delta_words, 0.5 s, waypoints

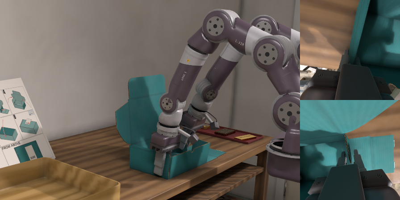R 144 456 1606, -29 94 20, 57 0 82, 26. L 57 479 1380, -10 99 8, 60 0 80, 14. Base. Camera 503, 1 18 98, 100 -5 0

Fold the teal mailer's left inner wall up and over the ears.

R left 10 up 69 near 16 tipnear 3 ccw 3 tipright 1 close 7 L right 1 down 9 tipaway 0 close 4 B500500500
